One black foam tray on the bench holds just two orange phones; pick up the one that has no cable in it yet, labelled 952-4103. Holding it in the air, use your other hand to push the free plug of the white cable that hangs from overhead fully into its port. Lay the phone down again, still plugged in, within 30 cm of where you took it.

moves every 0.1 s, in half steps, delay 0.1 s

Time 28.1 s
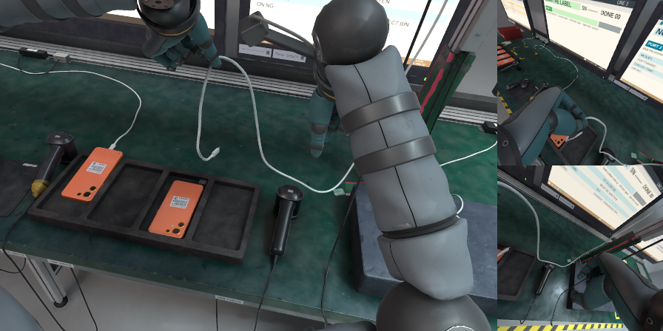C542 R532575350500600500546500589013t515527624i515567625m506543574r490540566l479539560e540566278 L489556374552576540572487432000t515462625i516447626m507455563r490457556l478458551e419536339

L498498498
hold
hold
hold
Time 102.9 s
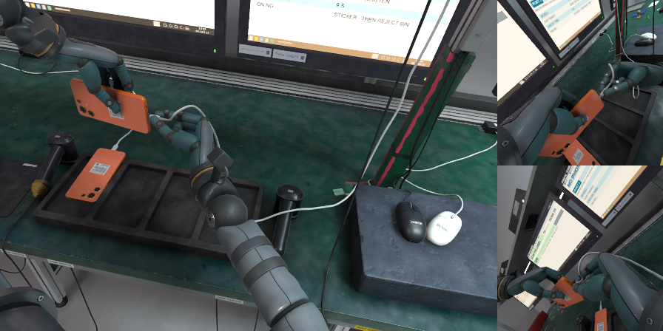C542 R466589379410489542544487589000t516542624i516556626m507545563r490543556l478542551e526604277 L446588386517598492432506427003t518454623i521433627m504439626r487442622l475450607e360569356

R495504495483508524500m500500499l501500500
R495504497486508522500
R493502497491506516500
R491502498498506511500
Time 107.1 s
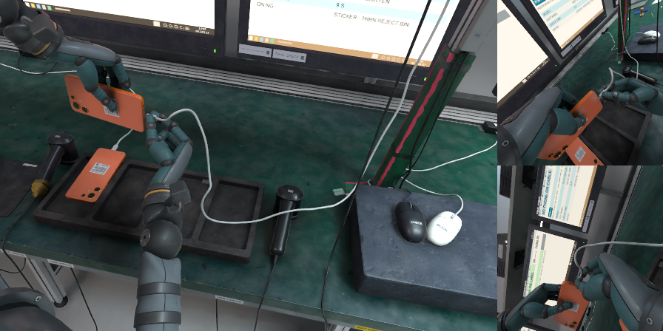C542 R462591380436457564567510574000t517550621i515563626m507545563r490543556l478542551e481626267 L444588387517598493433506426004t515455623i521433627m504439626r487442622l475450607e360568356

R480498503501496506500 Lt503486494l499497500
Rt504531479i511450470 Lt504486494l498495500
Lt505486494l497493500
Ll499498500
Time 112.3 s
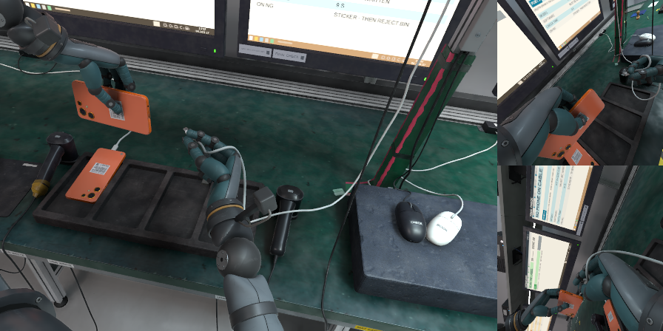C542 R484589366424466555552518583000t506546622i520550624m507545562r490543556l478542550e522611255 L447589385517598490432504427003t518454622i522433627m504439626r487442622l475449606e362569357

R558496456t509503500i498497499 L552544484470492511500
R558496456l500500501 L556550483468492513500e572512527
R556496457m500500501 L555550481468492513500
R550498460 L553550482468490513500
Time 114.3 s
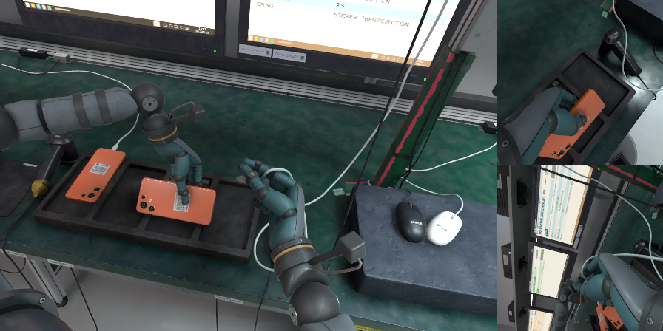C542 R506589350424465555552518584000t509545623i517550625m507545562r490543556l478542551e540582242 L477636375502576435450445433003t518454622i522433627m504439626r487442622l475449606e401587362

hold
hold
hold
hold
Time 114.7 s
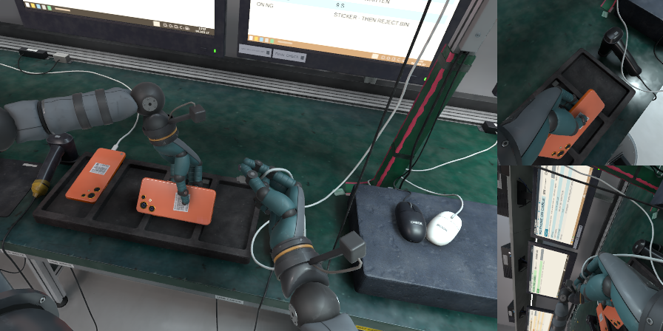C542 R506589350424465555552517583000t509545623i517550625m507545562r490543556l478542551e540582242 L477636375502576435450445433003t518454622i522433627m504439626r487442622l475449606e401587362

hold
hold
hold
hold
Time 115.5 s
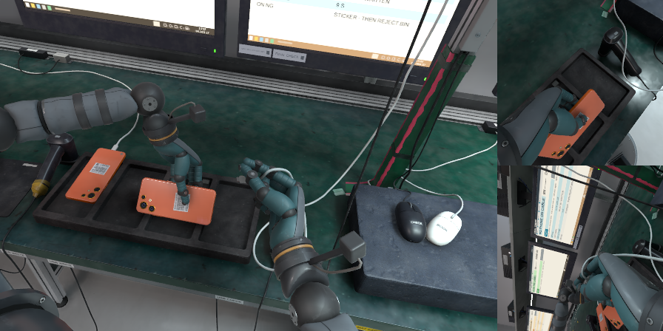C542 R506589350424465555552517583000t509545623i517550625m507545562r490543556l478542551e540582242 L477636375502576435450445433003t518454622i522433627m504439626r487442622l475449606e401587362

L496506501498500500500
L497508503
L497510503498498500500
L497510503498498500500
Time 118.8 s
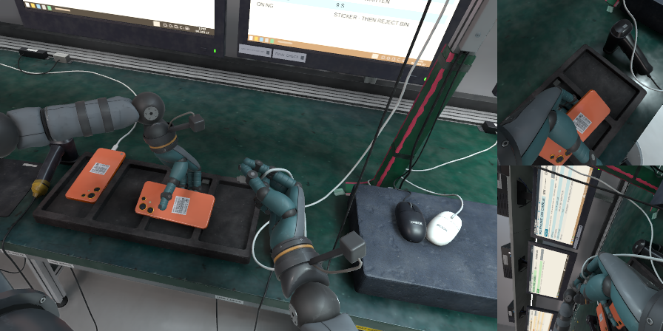C542 R506589350424465555552517583000t509545623i517550625m507545562r490543556l478542551e540582242 L476643377502578438451447431078t517529615i522432628m504439626r487442622l474447607e401590360

L499508515533500492500
L502504516533500492500
L503502520532500495500
L503500522530500495500
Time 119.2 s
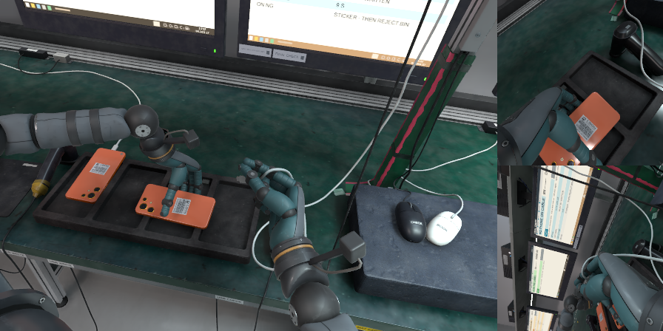C542 R506589350424465555552517583000t509545623i517550625m507545562r490543556l478542551e540582242 L477646382506591459449467421078t517529615i522432628m504439626r487442622l474447607e397591360

L501498520527500494500
L500492518525500494500
L501484512521500495500
L497474507518500496500t500501500
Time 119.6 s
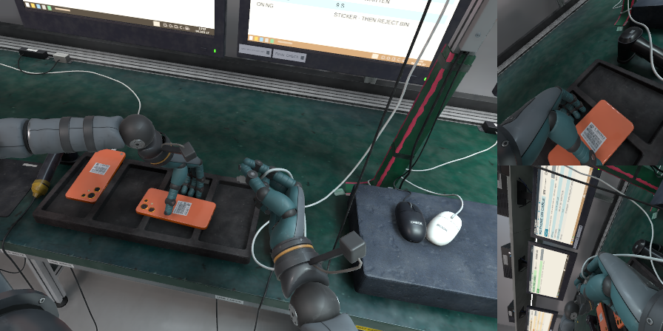C542 R506589350424465555552517583000t509545623i517550625m507545562r490543556l478542551e540582242 L477646387509597477448485416078t517529615i522433628m504439626r487442622l474447607e394592359

L491460504512500497500e488482509
L484444504506500499500t499501499
L476434501
L473432500
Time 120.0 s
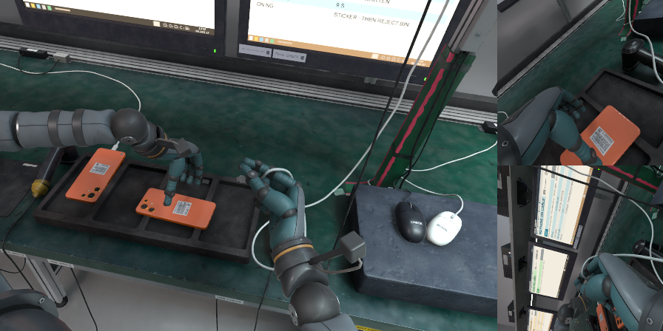C542 R506589350424465555552517583000t509545623i517550625m507545562r490543556l478542551e540582242 L476637389512599489447496415077t517527616i522433628m504439626r487442622l474447607e391589361

L478442501
L485458499
L492478500
hold
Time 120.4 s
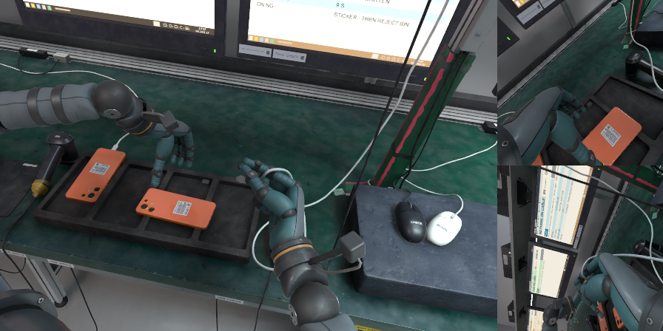C542 R506589350424465555552517583000t509545623i517550625m507545562r490543556l478542551e540582242 L472625390512599489447496415079t516529615i522433628m504439626r487442622l474447607e386584362

L498500498
hold
Lt502501500
Lt502499501i500494500m500503498r500501499
Lt500494504i498482501m501514485r501510491l502504497
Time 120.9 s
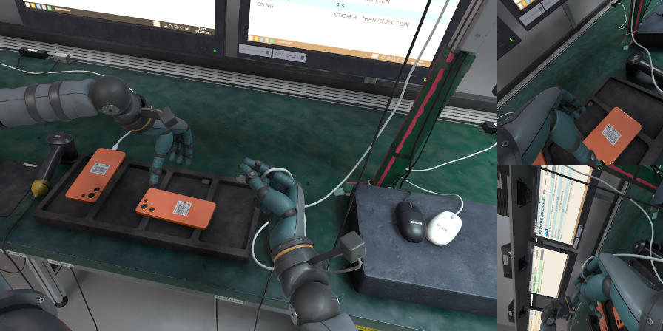C542 R506589350424465555552517583000t509545623i517550625m507545562r490543556l478542551e540582242 L472624390512599488447496415079t517529615i522433628m504439626r487442622l474447607e386583362

Lt497487506i496473499m502519467r503520473l506514485
Lt497486506i495471496m502511459r503516458l506515468
Li495480495m501502467r501504459l502508462
Lm500499482r500498474l499499471
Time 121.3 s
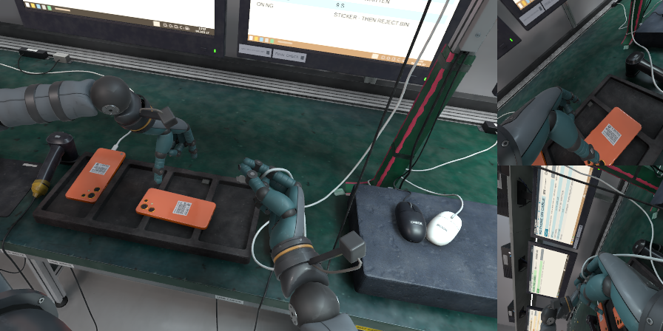C542 R506589350424465555552517583000t509545623i517550625m507545562r490543556l478542551e540582242 L472624389512599488447496415072t515516622i517401626m506457586r490463584l480463581e386583362

Lt500498501m500500493r500499492l499498488
Lr500500498
Lr500500498l500500498
L499496496500498498500t500495501i500504500
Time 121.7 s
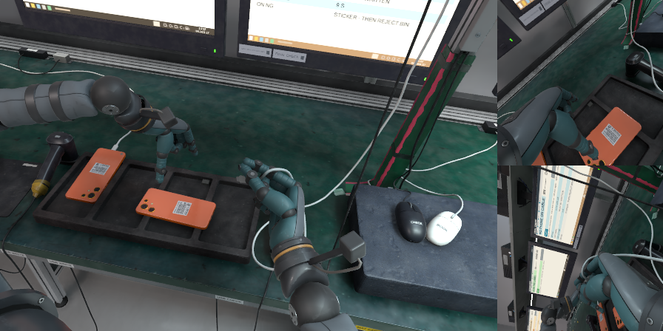C542 R506589350424465555552517583000t509545623i517550625m507545562r490543556l478542551e540582242 L472624389512599488447496415070t515513623i515398625m506456574r490460569l479462562e386583362

L498488490496498493500t500490501i500510500
L498478484492498483500t500487501i500510500
L499470476488496476500t500486501i500507499
L499464469487494470500t500487500i500508499
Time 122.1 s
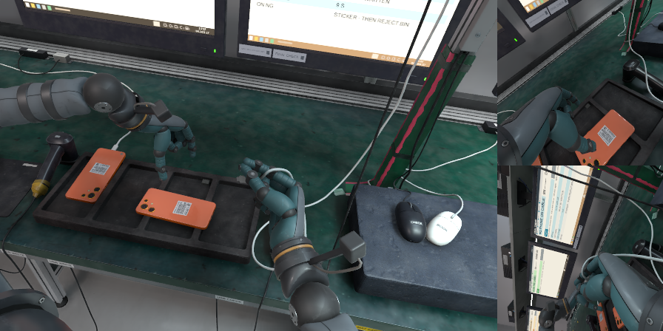C542 R506589350424465555552517583000t509545623i517550625m507545562r490543556l478542551e540582242 L472621387520597484449497414053t515501624i515409626m506456574r490460567l478461560e384584362

L501462469487496468500t500488500i500511500
L501462469485496469500t500489500i500512500
L501462469485494469500t500489500i500512500
L503462469484494467500t500491500i500512500
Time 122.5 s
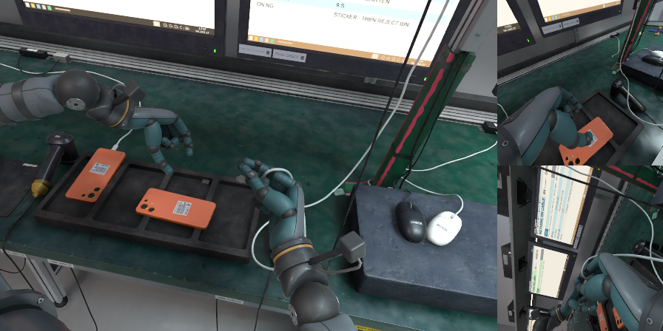C542 R506589350424465555552517583000t509545623i517550625m507545562r490543556l478542551e540582242 L474612380543587476452499412031t515486625i515422626m506456574r490460567l479461560e376585359

L503464467484496467500t500491500i500512500e470502486
L501464467485496469500t500491500i500505500
L501464467485496469500t500494500i500503500
L503464469485496469500t500497499i500506499m500500499r500499499l500500499
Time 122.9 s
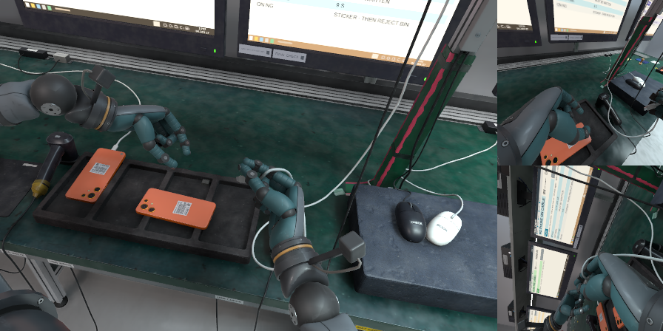C542 R506589350424465555552517584000t509545623i517550625m507545562r490543556l478542551e540582242 L475603373564570468455501411014t515474625i515434626m506457574r490460567l479461560e369586356

L503466469485496469500t500499500i500502500m500500501
R498500498 L505466466487494468500t500499500i500501500m500500501
L505466466487494468500t500495499i500504499m500500499r500500499
L505468468485496471500t500497500i500501500m500499500r500500501l501500500
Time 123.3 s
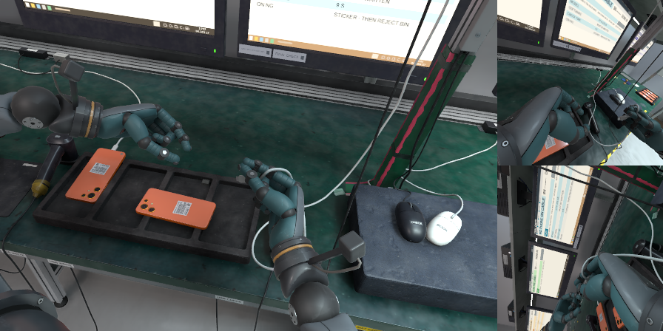C542 R506589350424465555552517584000t509545623i517550625m507545562r490543556l478542551e540582242 L477596366578552465458501409011t515473624i515436625m506457575r490459566l478461559e364590351

L509472469486496474500t500497499i500504499m500500499r500501500
L516480470491496477500t500500501i500498501m500500501r500500501
L522488472494498483500
L528496477495500489500
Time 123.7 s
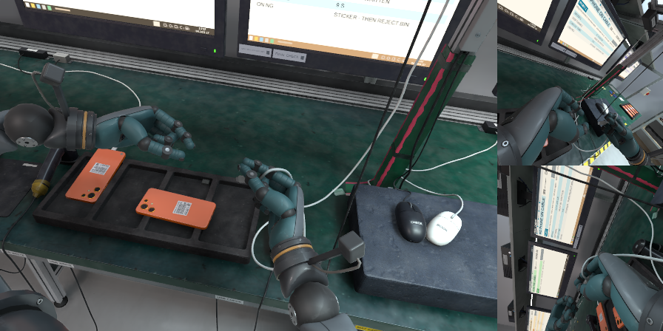C542 R506589350424465555552517583000t509545623i517550625m507545562r490543556l478542551e540583242 L480589359588530464462500408007t515469624i516438625m506457574r490460566l479461559e365597346

L534504480
L535510482
L527508486
L516504490
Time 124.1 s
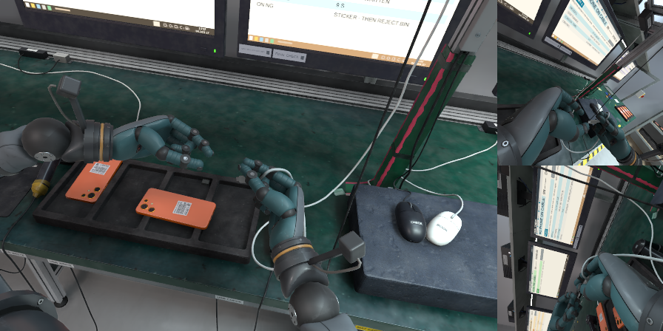C542 R506589350424465555552518583000t509545623i517550625m507545562r490543556l478542551e540583242 L488590355589526463462500408008t515469625i516437626m506456574r490460566l479461559e373605344

L505502495
L500500498
hold
hold
L502506502493502495500
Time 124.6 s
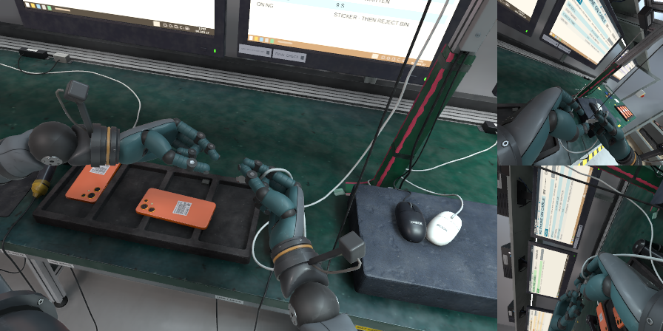C542 R506589350424465555552517583000t509545623i517550625m507545562r490543556l478542551e540583242 L490590354589526463462500408008t515469625i516437626m506456574r490460566l479461559e376606344

L509514504486506491500
L517522504478510486500
L522528505474514483500
L522528507474514483500
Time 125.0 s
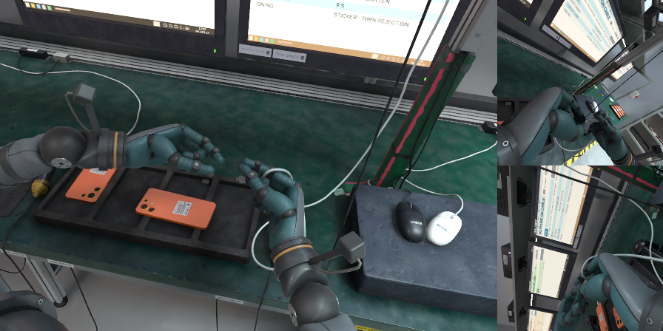C542 R506589350424465555552518583000t509545623i517550625m507545562r490543556l478542551e540583242 L492593355589517457457493410008t515469625i516437626m506456574r490460566l479461559e377607344

L522524507476510485500
L518516500483506489500
L517508494493504495500
L514502491498502498500
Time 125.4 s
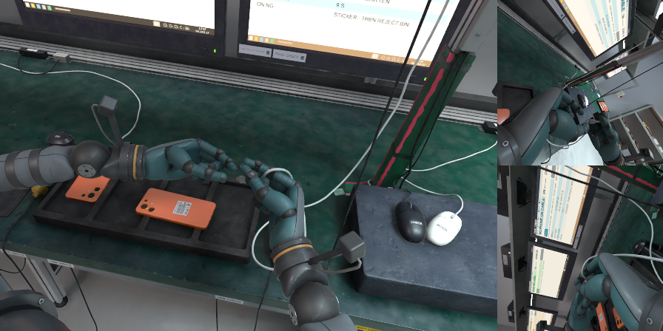C542 R506589350424465555552518583000t509545623i517550625m507545562r490543556l478542551e540583242 L498598356585499448449483416008t515469625i516437626m506456574r490460566l479461559e379605347

L514498489
L510500490
L506498492
L503500495
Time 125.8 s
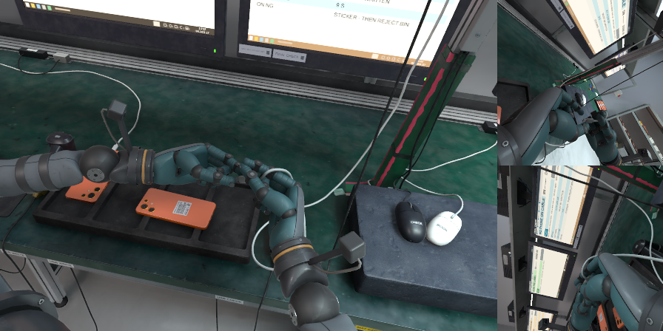C542 R506589350424465555552517583000t509545623i517550625m507545562r490543556l478542551e540582242 L501598354585497447448483417008t515469625i516437626m506456574r490460566l479461559e383606346

hold
hold
hold
L497496497t500493500i501506500
L497496495
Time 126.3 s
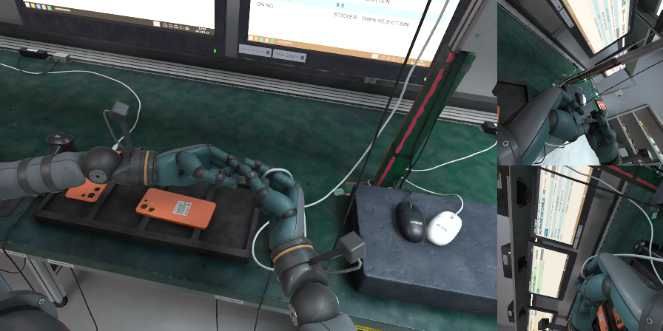C542 R506589350424465555552518583000t509545623i517550625m507545562r490543556l478542551e540582242 L502598353585498447448483417008t515469625i516437626m506456574r490460566l479461559e384607346

L497496497t500493499i501507499
Lt500494499i500507499
Lt500495500
Lt500498499i500502499r500500499
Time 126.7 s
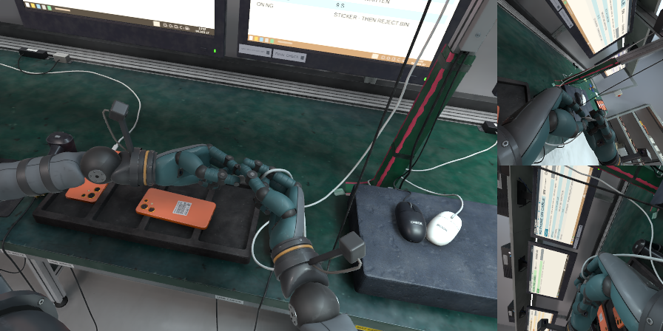C542 R506589350424465555552517583000t509545623i517550625m507545562r490543556l478542551e540582242 L502597353585498447448483417000t515462625i516444626m506456574r490460566l479461559e384607346

Lt501493497i501506497m500500498r500500498l500500499
Lt501490496i501509496m500500497r500500497l500500497
Lm500500497r500500497l501500497
Lt501494498i501506498m500500497r500500497
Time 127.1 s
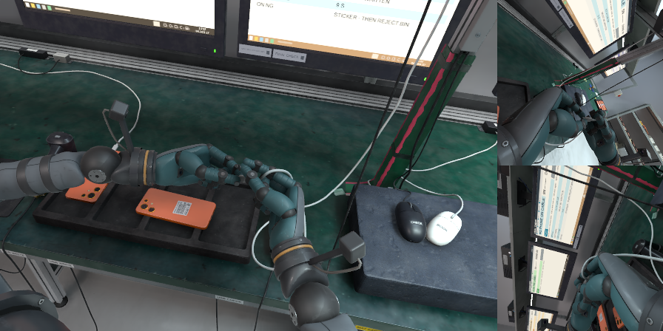C542 R506589350424465555552517583000t509545623i517550625m507545562r490543556l478542551e540582242 L502597353585498447448483417000t515461624i516445625m506456573r490460564l479461558e384607346

Lm500500497r500500497l500500498
Lm500500497r500500497
Lm500500497l500499498
Rt507507497i501493496m500500502r500500502l500500501 Lr499499499
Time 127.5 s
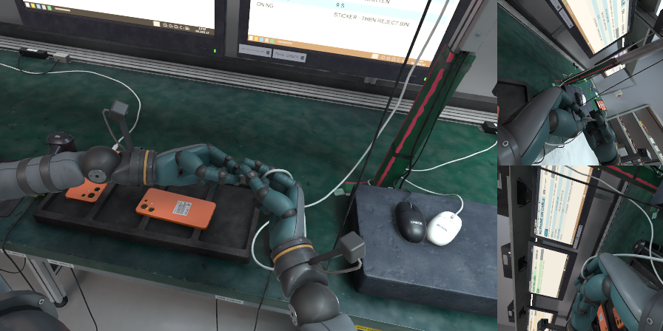C542 R506589350424465555552517583000t509545623i517550625m507545562r490543556l478542551e540582242 L502597353585498447448483416000t515461624i516445625m506456569r491460561l479461555e384607346

Rt506493501i499506500m500499505r500498506l501498505 L496498499500500502500l500499499
Rt506485502i498514501m500499510r500498505 L494496501503500503500l500499500
Rt505485501i498514501m500499506r500498507l501498506 L494494501503502503500e497484515
Rt502490501m500500504 L496492501503502505500e498482517
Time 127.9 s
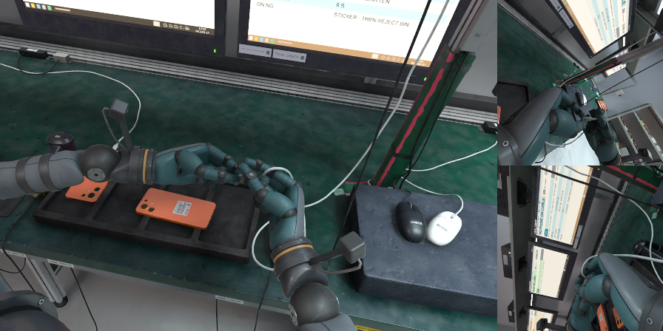C542 R506589350424465555552517583000t513538624i516556624m507544568r490541561l479540555e540582242 L501597353585499447448483416000t515461624i516445625m506456567r490459560l478460554e383607346

Rm499500505r500500502l500500503 L496490501506502507500
Rr500500501 L494486501509504514500
Rm499501506 L494478501513504522500
L494472501516506527500t500492498i501507498m500500499r500499499
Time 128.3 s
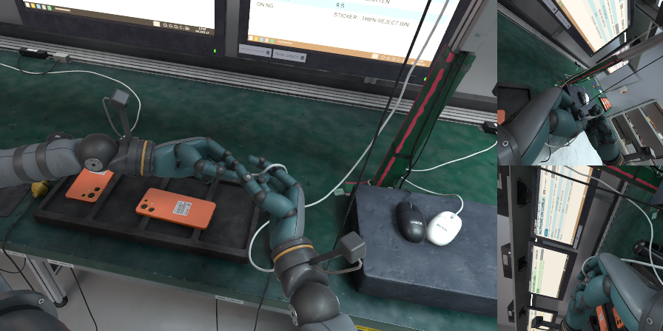C542 R506589350424465555552517583011t515528625i515565625m506543574r490540565l479539559e540582242 L501596354584508446448483417000t515461624i516445625m506456567r490459560l478459554e383603350

Rm500501503 L497470503519506529500t500491497i501508497m500500498l500500499
Rm501500500 L498472500519506529500t501490497i502509497m500499498r500499498
Rm500500498 L500474498516506527500t501489496m500499498r500499498l500499498
L501476496516506525500
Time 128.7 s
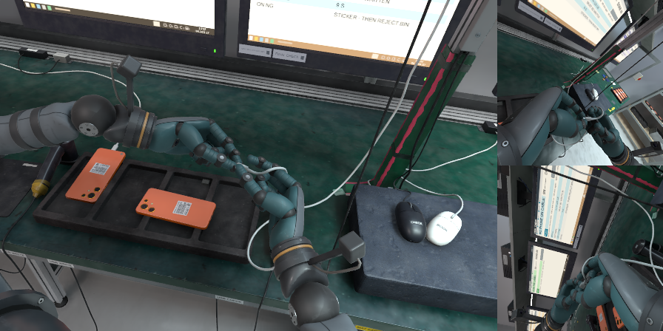C542 R506589350424465555552517583011t515528625i515566625m506544578r490540566l479539560e540582242 L500591355577532445448483416000t515461624i516446625m507456566r490458559l478459553e386593358

Rm500500498 L501476496516506523500
L502480498513504520500
L500486498509502514500t501491497i501510497m500500498r500499499l500500499
L498494498504502507500
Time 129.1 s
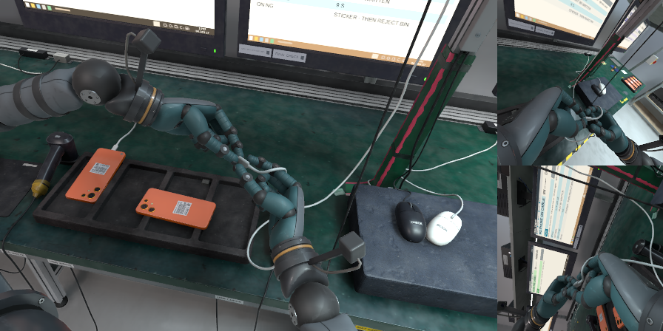C542 R506589350424465555552517583011t515528625i515565625m506544575r490540566l479539560e540582242 L501587354568552447448483416000t515460624i517446625m507455564r490457557l478458552e392584363

Ri500500501 L498498498
hold
hold
hold
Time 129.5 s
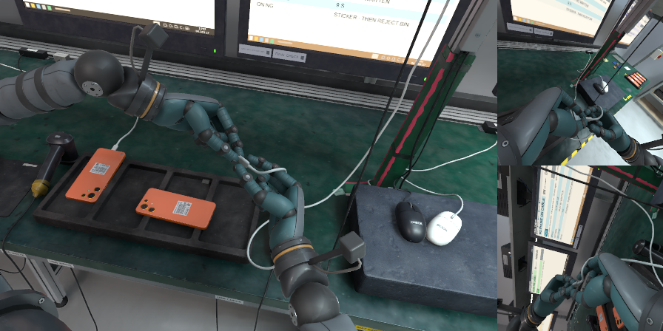C542 R506589350424465555552517583011t515528625i515565626m506544575r490540566l479539560e540582242 L501586354565555448448482417000t515460624i517447625m507455563r490457557l478458551e394582364

hold
R496498499
Ri500500499
hold
R496500501i499501499
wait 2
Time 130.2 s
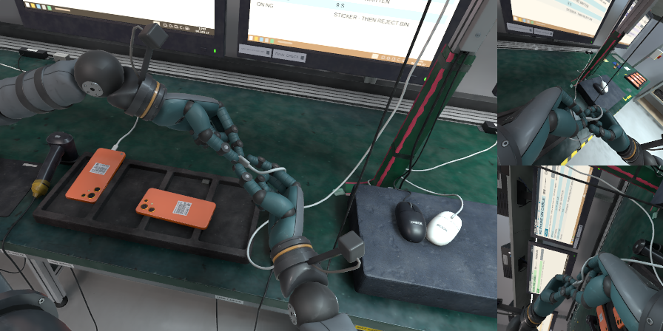C542 R506589350424465555552517583011t515528625i515565625m506544575r490540566l479539560e540583242 L501586354565555448448482417000t515460624i517447625m507455563r490457557l478458551e394582364

hold
Rt500506500i500497501 L500500500503512495500t501490496i501509496
L501500504506522490500m500500501
Rt500506499i501496500 L499498504505520493500r500501500
Rt500505500i501494500 L498498502503514495500
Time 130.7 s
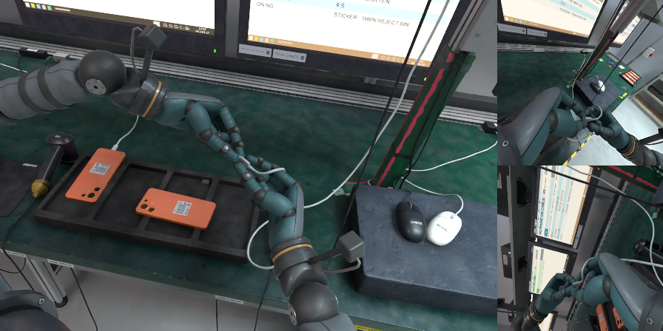C542 R506589350424465555552517583006t515532625i515563626m506544575r490540566l479539560e540583242 L501586355562554443440486421000t515460624i516447625m507455563r490457557l478458551e393582364

Rt500504500i501494500
Rt499504500i500495500
Rt499505500i500494500 L497498497
Rt500502500i500498500 Lt500492498i501506498l501500501
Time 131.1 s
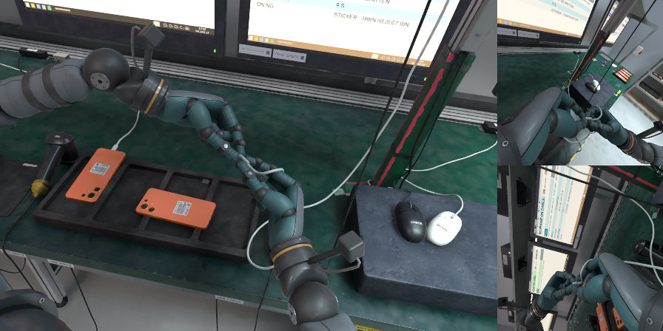C542 R506589350424465555552517583000t515537625i516557626m506544575r490540566l479539560e540583242 L501586355560553440435488425000t515460624i516447625m507455564r490457557l478458551e393582364

Rt501507498i502492497m500500499l500500499 Lt500494498i501505498m500501502r500500501l501501502
R496498499t501514496i502485495m500500497r500500498l500500497
Rt502518494i503483494r500500497 Lt501493498m500501503r500501502l501501502
Rm500500497l501500497 Lr500501502
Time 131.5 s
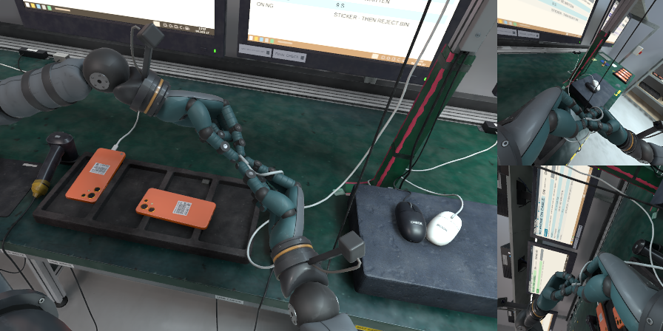C542 R506589350424465555552518583000t515537625i516553626m506544573r490540565l479539558e540583242 L501586355560553440435488425000t515461624i517447625m507456565r490458558l478459552e393582364

Rt502519494m500500497r500500497l501501498 Li500504499
Rm500500497r500500497l501501498 Ll500500501
hold
Rm500500497r500500497l500500498
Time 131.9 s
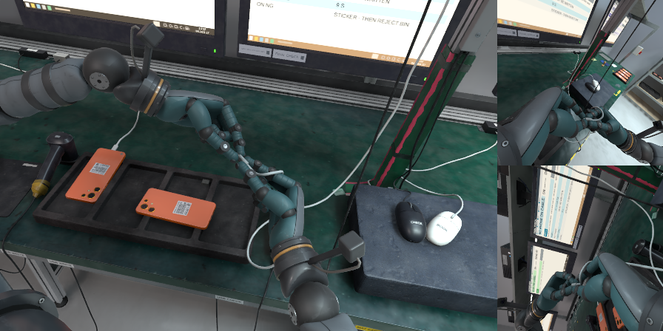C542 R506589350424465555552518583000t515537625i518553626m506544570r490540562l479540555e540583242 L501586355560553440435488425000t515461624i516447625m507456567r490458559l479460554e393582364

hold
Rm500500497r500501497l500500498 Lt501494498i500503499
Lt500498500i500501500
Rm500500497l500501498 Lt500501500i500499500
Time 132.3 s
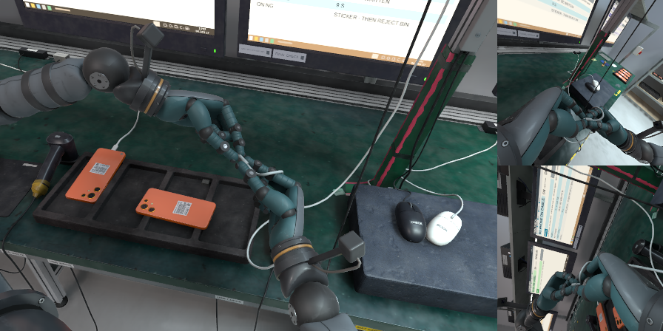C542 R506589350424465555552518583000t514538626i518553626m506544566r491540558l479540553e540583242 L501586355560553440435488425000t515462624i516447625m507456567r490458560l478460554e393582364

Rr499501499 Lt500501500i500499500
Lt501501500i500497500
Rm500501499r499501499l500501500 Lt500502500i499497500
Lt500505499i499493500m500500501r500500501l500500501
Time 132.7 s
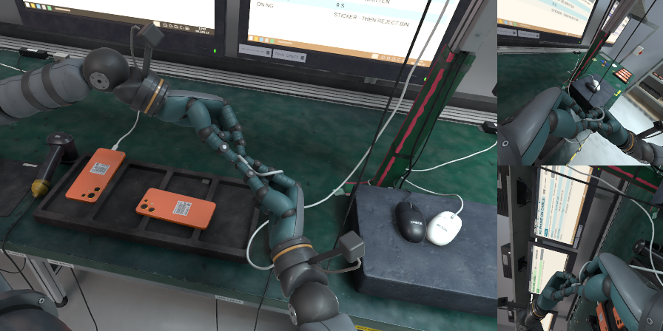C542 R506589350424465555552518583000t514538625i518553626m506544563r490541557l479541551e540583242 L501586355560553440436488425000t515464625i516445625m507456567r490458560l478460554e393582364

Lt501512499i499488500m500500502r500500502l500500502
Rr500502499 Lt501519499i499484501m500499504l500500503
Lt500518500i499482500r500500502l500500502
Lt500516500i500482500m500500502r500500502l500500502
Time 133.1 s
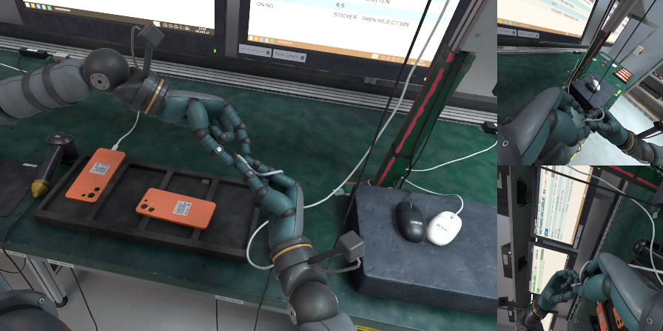C542 R506589350424465555552517584000t514538625i518553626m506545563r490543556l478542551e540583242 L501586355560553440435488425021t515479624i515431626m507456570r490458562l478460557e393582364

Lt500515501i500482500m500500502r500500502
Lt500516500i500482500m500501503r500500502
Lt500517500i500483500l501500501
Lt500516498i500485498r500501501
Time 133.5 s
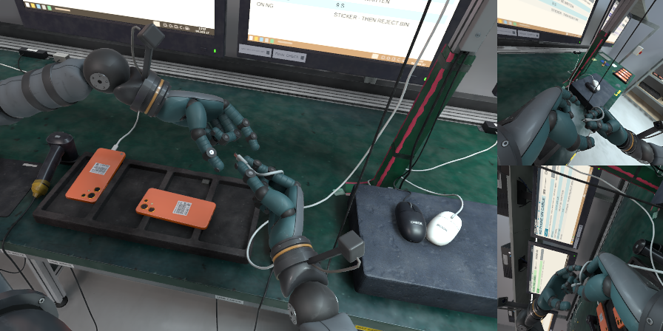C542 R506589350424465555552517584000t514538625i518553626m506545563r490543556l478542551e540583242 L501586355560553440435488425049t515496625i515410626m507456573r490459564l478460558e393582364

Lr500501501l501501501
Lr500501501
hold
Lr500500501
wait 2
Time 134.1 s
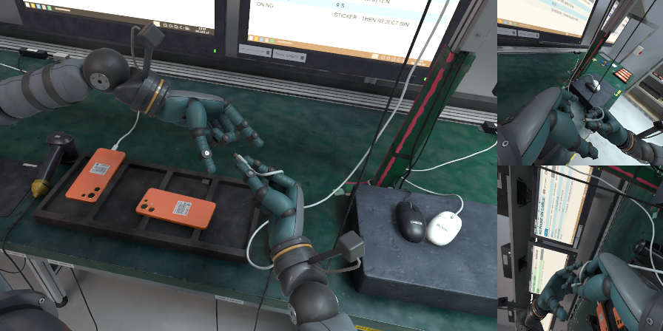C542 R506589350424465555552517583000t514538625i518552626m506545563r490543556l478542551e540583242 L501586355560553440435488425071t515512623i515397624m507457574r490460566l479461559e393582364

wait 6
L494496501
L489492507
L479484517e482486504
L471478525
L469482526503498503500
